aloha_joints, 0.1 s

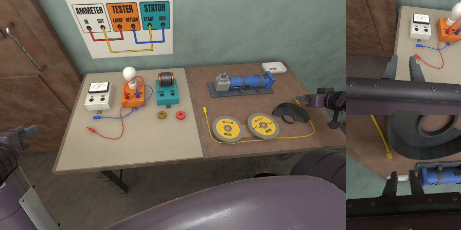R joints 132 128 -121 81 -49 -1 -127, 357 -725 74, 71 -19 -68, 24 97 -2, 24. L joints 8 -2 5 136 68 -105 99, 484 269 207, 74 -20 -64, -26 -97 0, 24. Torso joints 758. Base. Head -21 54. Camera 121 -29 598, 55 -21 -81, -36 -93 0
[0.145, -0.028, 0.086, 2.367, 1.183, -1.830, 1.719, 0.22, 2.307, 2.240, -2.105, 1.419, -0.853, -0.009, -2.209, 0.22, 0.758, 0.000, 0.000, 0.000, -0.369, 0.943]

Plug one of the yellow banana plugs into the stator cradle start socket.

[0.144, -0.032, 0.088, 2.365, 1.185, -1.828, 1.713, 0.22, 2.335, 2.204, -2.143, 1.275, -0.839, 0.067, -2.245, 0.22, 0.759, 0.000, 0.000, 0.000, -0.369, 0.943]
